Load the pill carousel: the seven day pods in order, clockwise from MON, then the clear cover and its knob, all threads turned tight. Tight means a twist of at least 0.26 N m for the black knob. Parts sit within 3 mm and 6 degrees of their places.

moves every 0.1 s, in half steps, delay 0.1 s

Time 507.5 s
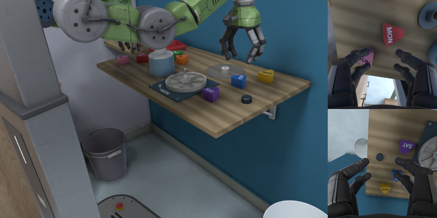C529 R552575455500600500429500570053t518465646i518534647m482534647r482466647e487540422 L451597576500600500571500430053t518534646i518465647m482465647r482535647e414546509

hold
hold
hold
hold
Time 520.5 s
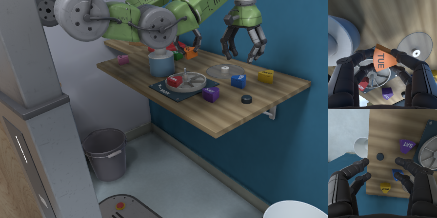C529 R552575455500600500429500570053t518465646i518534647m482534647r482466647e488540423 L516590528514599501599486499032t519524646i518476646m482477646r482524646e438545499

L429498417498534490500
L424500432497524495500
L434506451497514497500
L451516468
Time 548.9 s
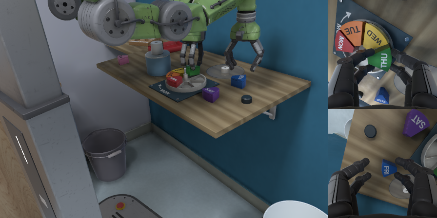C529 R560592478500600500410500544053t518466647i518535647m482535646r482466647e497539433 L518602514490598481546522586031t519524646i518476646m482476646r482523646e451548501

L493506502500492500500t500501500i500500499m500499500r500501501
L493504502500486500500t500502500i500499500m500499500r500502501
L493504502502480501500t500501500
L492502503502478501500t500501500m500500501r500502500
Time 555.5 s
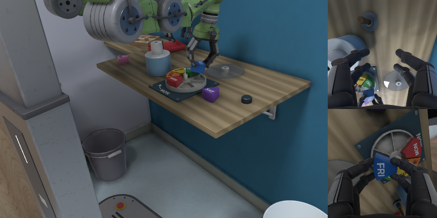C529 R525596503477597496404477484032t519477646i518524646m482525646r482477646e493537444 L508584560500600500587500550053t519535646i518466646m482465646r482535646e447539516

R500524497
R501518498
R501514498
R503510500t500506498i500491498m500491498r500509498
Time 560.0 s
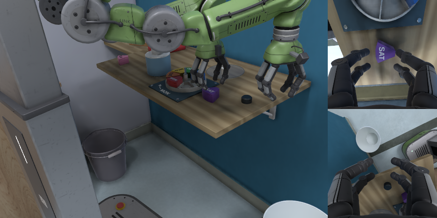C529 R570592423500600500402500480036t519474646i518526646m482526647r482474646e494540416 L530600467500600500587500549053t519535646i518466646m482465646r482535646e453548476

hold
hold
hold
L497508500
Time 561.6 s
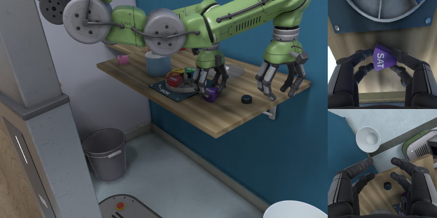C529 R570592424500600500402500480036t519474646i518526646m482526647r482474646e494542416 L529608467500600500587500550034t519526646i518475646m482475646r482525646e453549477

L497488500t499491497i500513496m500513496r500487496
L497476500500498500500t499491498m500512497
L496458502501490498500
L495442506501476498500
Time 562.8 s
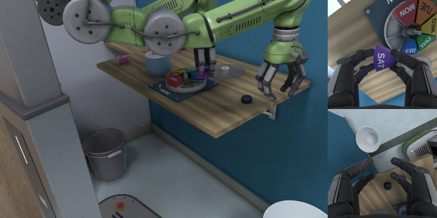C529 R570592423500600500402500480036t519474646i518526646m482526647r482474646e494542416 L526590479498599514483486598032t519524646i518477646m482477646r482524646e452547478

L486494541512414505500
L486496541507428504500
L488504535505452504500
L488514529503476503500
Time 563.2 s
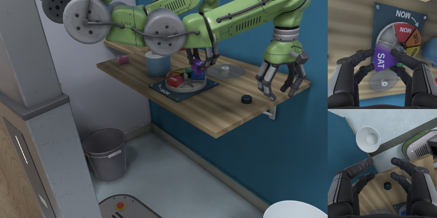C529 R570592424500600500402500480036t519474646i518526646m482526647r482474646e494542416 L523590488485598516432478570032t519524646i518477646m482477646r482524646e456544481

L491518516502490501500
L496520505500498500500
L498512499
hold
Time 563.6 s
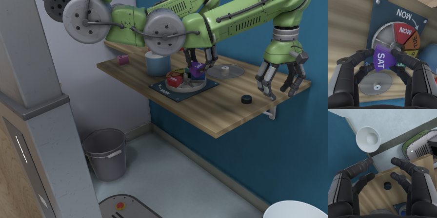C529 R570592424500600500402500480036t519474646i518526646m482526647r482474646e494542416 L522594491483597515427477564032t519524646i518477646m482477646r482524646e457546482

L496498499
hold
L497500500
L496508502
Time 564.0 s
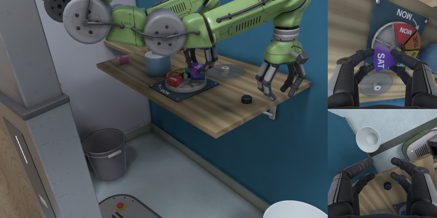C529 R570592423500600500402500480036t519474646i518526646m482526647r482474646e494542416 L522594491483597515427477565032t519524646i518477646m482477646r482524646e457546482

L493516502502500501500
L495524503
L497528500e500508503
L497524500e500504500
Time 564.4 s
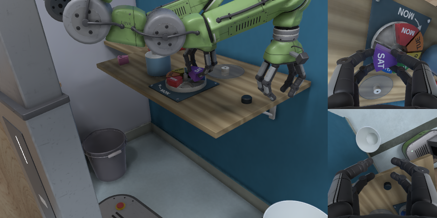C529 R570592423500600500402500480036t519474646i518526646m482526647r482474646e494542416 L522599491482597516427476564032t519524646i518477646m482477646r482524646e456548482

L498518499
L500514497
L500510497i500512497
L497506497500504500500t499495498i500508498m500508498r500492498
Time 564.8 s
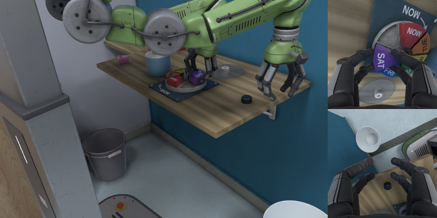C529 R570592424500600500402500480036t519474646i518526646m482526647r482474646e494542416 L522603491482597516427476564032t519524646i518477646m482477646r482524646e456549482

L497500497500510500500t499500500i500501500m500501500r500499500
L495498496500516500500t499505501i500494501m500493501r500506501
L493500496498520499500t499503501i500495501m500494501r500504501
L493500496498522499500t500508500i500490500m500490500r500508500
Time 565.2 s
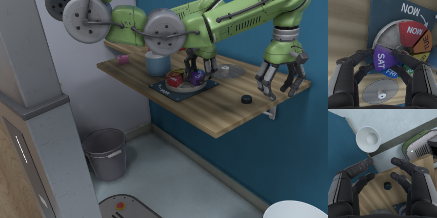C529 R570592424500600500402500480036t519474646i518526646m482526647r482474646e494542416 L522603490483597517433476571037t519527647i518474646m482474646r482527646e456550482

L494500498500520500500t500504500i500497500m500497500r500504500
L494500498500516500500t500509499i500494500m500494500r500509500
L496500499500512500500i500495500m500495500r500506500
L496500499t500504500m500495500r500504500
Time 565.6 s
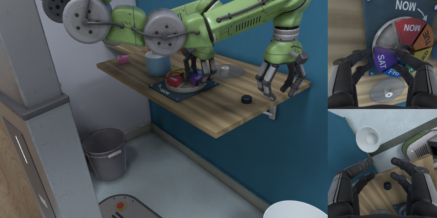C529 R570592423500600500402500480036t519474646i518526646m482526647r482474646e494542416 L521604490486597519444476579051t518535647i518468647m482468647r482534647e453551481

L497500500500502500500
hold
L497498500
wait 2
L497486500
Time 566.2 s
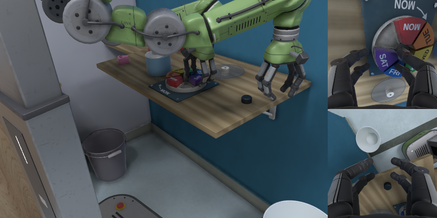C529 R570592423500600500402500480036t519474646i518526646m482526647r482474646e494542416 L521604490486597519445476580057t518537647i518464647m482464646r482537647e453551481

L493472502t500498500i500501500m500502500r500498500
L475458507t500496499i500506499m500505499r500494499
L452452519t500498500i500501500m500501500r500498500
L422458535t500497500i500505500m500505500r500495500
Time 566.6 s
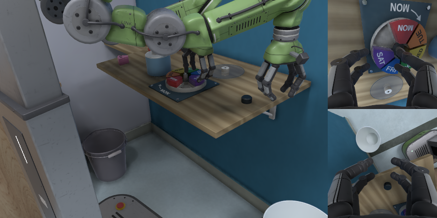C529 R570592423500600500402500480036t519474646i518526646m482526647r482474646e494542416 L519599490487597519445476580054t518535647i518465646m482465646r482535647e451550481

L400470548t500501500i500498500m500499500r500501500
L392480557m500499500
L392486563t500501500i500498500
L396490568
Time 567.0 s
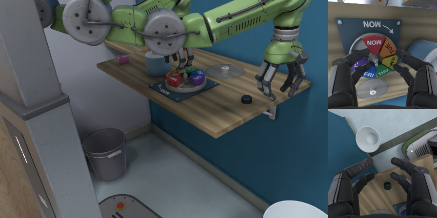C529 R570592424500600500402500480036t519474646i518526646m482526647r482474646e494542416 L500592500488597519445477580052t518535646i518466646m482467646r482533646e433551485

L400492572r500501500
L402492576502496501500
L405492582500490500500
L410492589497474500500
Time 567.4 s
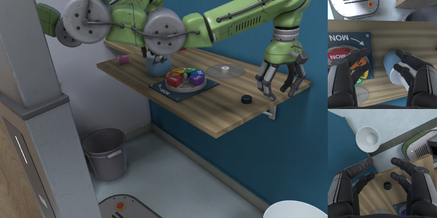C529 R570592424500600500402500480036t519474646i518526646m482526647r482474646e494542416 L478589516488597519444478580053t518535646i518466646m482466646r482534646e414551487

L414492593494458498500
L420492595492446493500
L426492597494436492500
L432492600496432489500
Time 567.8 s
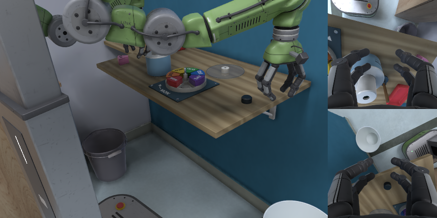C529 R570592424500600500402500480036t519474646i518526646m482526647r482474646e494542416 L460588535487599510423484562053t518535646i518466646m482466646r482534646e407551488

L435494602498430487500
L438498605498432487500
L442500606499436489500
L448510609501448490500
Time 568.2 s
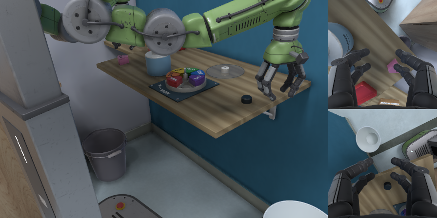C529 R570592424500600500402500480036t519474646i518526646m482526647r482474646e494542416 L447587557494600501402494516053t518535646i518466646m482466646r482534646e409550497

L455520604502460491500
L469538579502474494500
L481552550503486497500
L490546523
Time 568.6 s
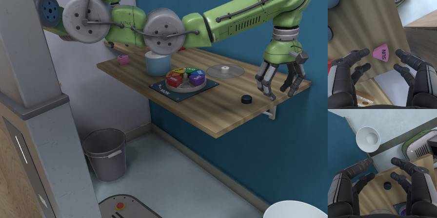C529 R570592424500600500402500480036t519474646i518526646m482526647r482474646e494542416 L438592578500600499401500486053t518535646i518466646m482466646r482534646e411555511

L495532506
L498516499
hold
L498500499
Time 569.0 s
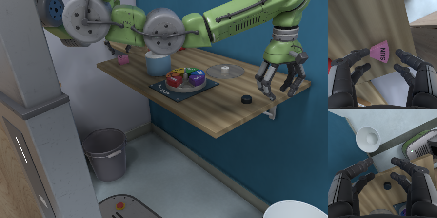C529 R570592424500600500402500480036t519474646i518526646m482526647r482474646e494542416 L437599581500600500401500483053t518535646i518466646m482466646r482534646e411560512

hold
hold
hold
R498498499 L500506497500498500500
L501516498t500497500i500502500m500502500r500498500
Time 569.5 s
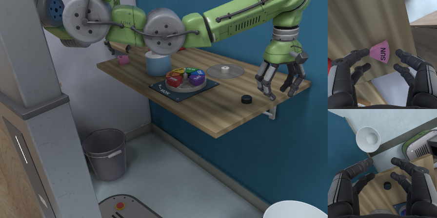C529 R570592424500600500402500480036t519474646i518526646m482526647r482474646e494542416 L437600581500600500401500483053t518535646i518466646m482466646r482534646e411561512

L500528500500498500500t500492500i500508500m500508500r500492500
L500534500t500499500i500502500m500502500r500498500
L500528497t500495499i500508499m500508499r500492499
L498516499t500496500i500503500m500503500r500497500
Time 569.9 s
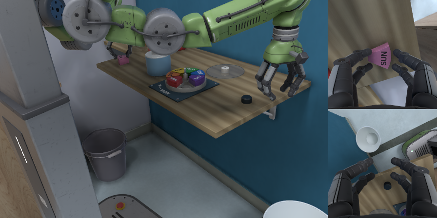C529 R570592424500600500402500480036t519474646i518526646m482526647r482474646e494542416 L437606581500600500402500482045t518530647i518470646m482470646r482530646e411563512

L498506499i500504500m500504500r500496500
Lt500496501i500504501m500503501r500496501
Lt500499500i500502500m500502500r500498500
Lt500496498i500507498m500507498r500493498
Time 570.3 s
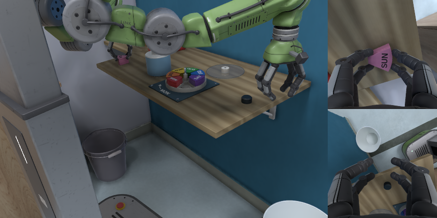C529 R570592424500600500402500480036t519474646i518526646m482526647r482474646e494542416 L437608581500600500402500482036t518526647i518474647m482473647r482526647e411564511

Lt500492497i500512496m500512496r500489496
Lm500512496r500488496
L498496499t500491498i500512497m500512497r500488497
L498486499i500512497
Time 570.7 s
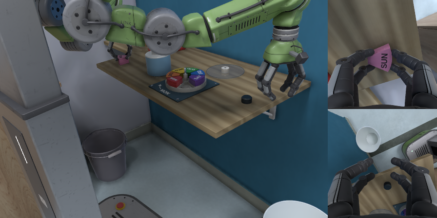C529 R570592424500600500402500480036t519474646i518526646m482526647r482474646e494542416 L437608581500600500402500482033t518524646i518476646m482476645r482524645e411564511

L498472499r500488497
L498450499
L501428498i500512497
L512410492500510500500
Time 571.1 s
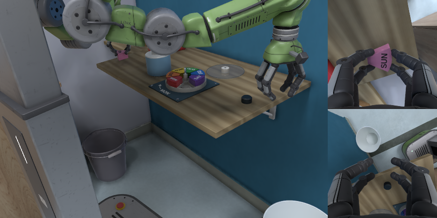C529 R570592424500600500402500480036t519474646i518526646m482526647r482474646e494542416 L437599581500600500402500482032t518524646i518476646m482476646r482524646e411562512

L529400482500522500500
L550412469500542500500
L568432458498562499500
L573450452498578496500
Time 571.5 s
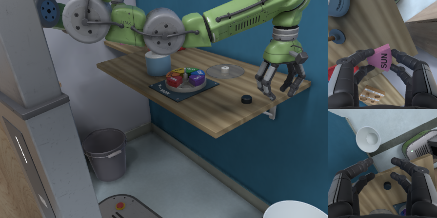C529 R570592424500600500402500480036t519474646i518526646m482526647r482474646e494542416 L446580576500600501400500506032t518524646i518476646m482476646r482524646e413548512

L572464451497586495500
L566476451497592495500
L563482452495594496500
L558486452497596497500
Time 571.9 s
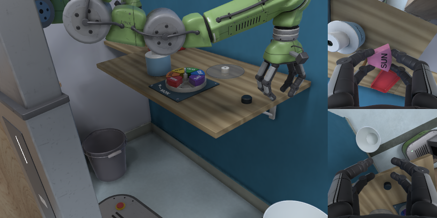C529 R570592424500600500402500480036t519474646i518526646m482526647r482474646e494542416 L462573565503600497426504567032t518524646i518476646m482476646r482524646e417539509

L553486454495598496500
L549490453494600498500
L546492453494600498500e522480496
L543494453496598499500e527488497
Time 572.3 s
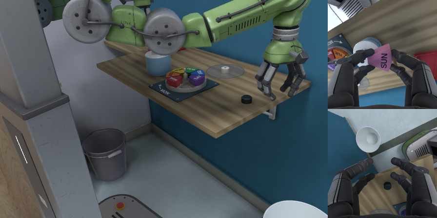C529 R570592424500600500402500480036t519474646i518526646m482526647r482474646e494542416 L474571555500600493492507599032t518524646i518476646m482476646r482524646e422531507

L543494453496598499500
Re502500501 L540498450494600500500e526480491
Re502504501 L539498449496600502500e526486488
L537498448497600503500
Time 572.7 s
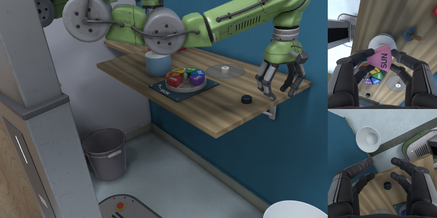C529 R570592424500600500402500480036t519474646i518526646m482526647r482474646e494541416 L483571544493599491562511577032t518524646i518476646m482476646r482524646e427527505

L536498446497600503500e526492483
L534498445497600503500e523500480
L533500444497600503500e519500475
L533500441499600504500e516500472
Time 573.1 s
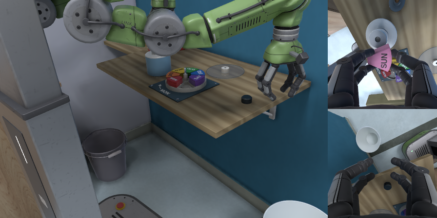C529 R570592424500600500402500480036t519474646i518526646m482526647r482474646e494542416 L492570532485599499598515512032t518524646i518476646m482476646r482524646e433525500

L531502437500598503500e512504468
L529502433500598503500e508510467
Re502500501 L529504430502596504500e505522467
L527506426503594503500
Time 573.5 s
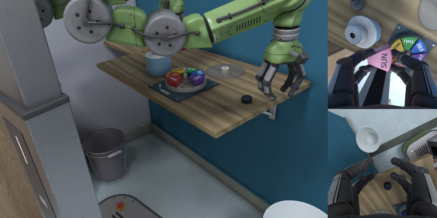C529 R570592423500600500402500480036t519474646i518526646m482526647r482474646e494542416 L499571518485598511579518442032t518524646i518476646m482476646r482524646e435526494

L527510420502592501500
L526516412502586501500
L523526406503578500500
L520540409501564498500
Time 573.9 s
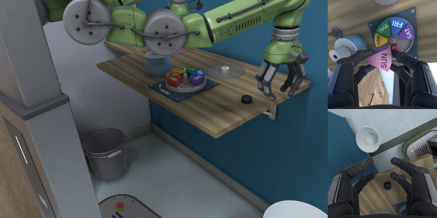C529 R570592424500600500402500480036t519474646i518526646m482526647r482474646e494542416 L506574500494598521524522405032t518524646i518476646m482476646r482524646e435530486

L517554419500546500500
L509566450500524500500
L503570479500508497500
L498556496
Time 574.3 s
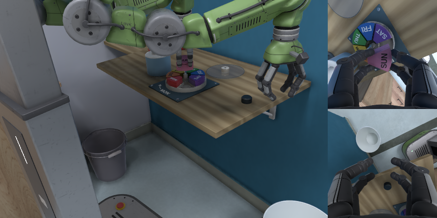C529 R570592423500600500402500480036t519474646i518526646m482526647r482474646e494542416 L510587486500597523495523403032t518524646i518476646m482476646r482524646e434536480

L497534500498500499500
L496516502
hold
hold
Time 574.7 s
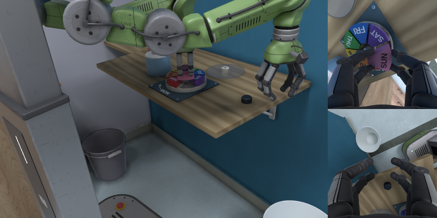C529 R570592424500600500402500480036t519474646i518526646m482526647r482474646e494542416 L510594486501597522495522403032t518524646i518476646m482476646r482524646e433541480

hold
L497506503
L498516506501500498500
L496524505
L496528502
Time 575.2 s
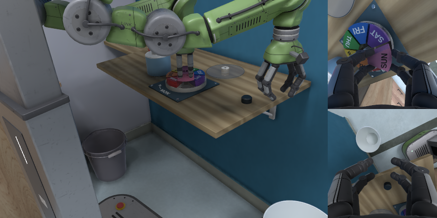C529 R570592424500600500402500480036t519474646i518526646m482526647r482474646e494542416 L510596486501597523495523403032t518524646i518476646m482476646r482524646e432542480

L496524499
L498518499
L498514496
L497512495500500500500t500494498i500510497m500509498r500491498
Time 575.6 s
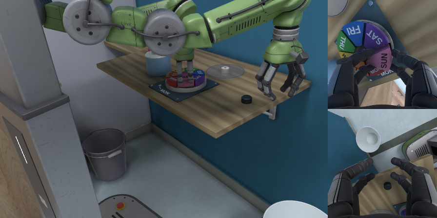C529 R570592424500600500402500480036t519474646i518526646m482526647r482474646e494542416 L510601486502597523495523403032t518524646i518476646m482476646r482524646e432545480

L497506497500496500500t500498499i500503499m500503499r500497499
L500502500500492500500t500501500i500499500m500499500r500501500
L501500498500486500500t500501500i500499500m500499500r500501500
L503498500500480500500
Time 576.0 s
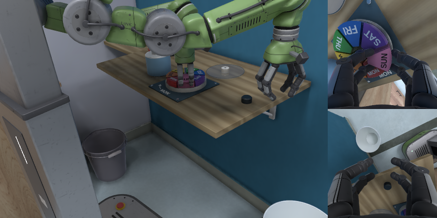C529 R570592424500600500402500480036t519474646i518526646m482526647r482474646e494542416 L510603486501597523498523403034t518525646i518475646m482475646r482525646e433545480

L503500500500478500500t500501500i500499500m500500499r500501500
L503500500500480500500t500502500i500497500m500499500r500503500
L500500500500484500500t500509500i500490500m500492500r500509500
L499500502501488498500t500510500i500486500m500489500r500510500
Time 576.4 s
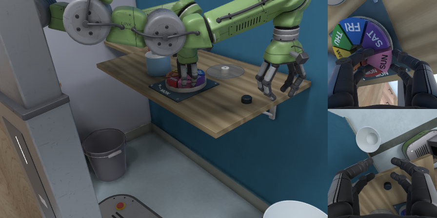C529 R570592423500600500402500480036t519474646i518526646m482526647r482474646e494542416 L511603486497597523513523404036t518527646i518474646m482472646r482526646e436545479

L499500502501492498500i500486500m500489500
Li500494500m500495500
Li500500501m500500501r500502501
hold
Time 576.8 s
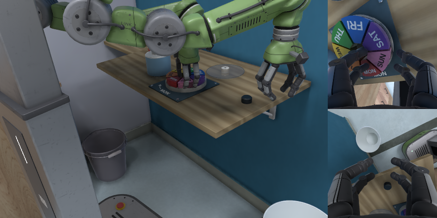C529 R570592424500600500402500480036t519474646i518526646m482526647r482474646e494542416 L511604486496597523519524405059t519537646i518461646m482462646r482536646e437545479

Li500503500
hold
R497498503 L497496500i500501500
R495498512 L497488500
R493500526e500498503 L499476502e503498503
R490504552500496500500 L504462514498500499500
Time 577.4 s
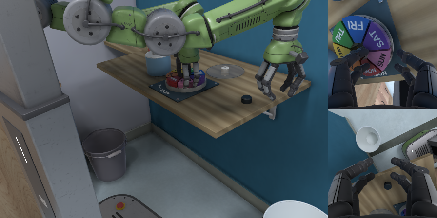C529 R570592425500600500402500480036t519474646i518526646m482526647r482474646e494542417 L511603486496597523519524405057t519537646i518463647m482463647r482536647e437544479

R484506576500490500500 L511454533497500500500
R481508598500480500500 L519462564497500500500
R481510613500472500500 L525474590496500499500
R480510618501464498500 L523484605491500498500
